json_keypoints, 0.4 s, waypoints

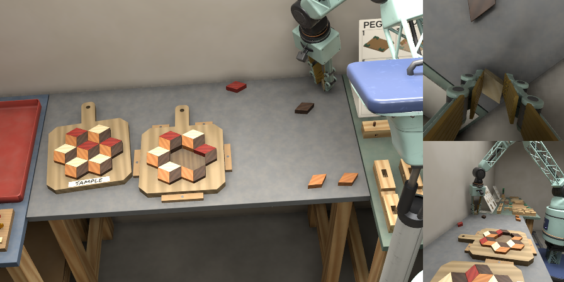R 842 207 833, 14 -19 -97, 79 61 0, 33. Base. Camera -634 521 2285, 65 3 -76, -3 -100 -6
{"arm": {"points": [824.6, 229.8, 949.7, 820.7, 190.7, 833.3, 862.8, 223.3, 833.1]}, "base": [0.0, 0.0, 0.000]}

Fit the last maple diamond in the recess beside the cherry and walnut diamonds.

{"arm": {"points": [787.1, 229.2, 950.0, 778.7, 186.3, 833.4, 831.3, 226.9, 833.6]}, "base": [0.2, 0.0, 0.000]}
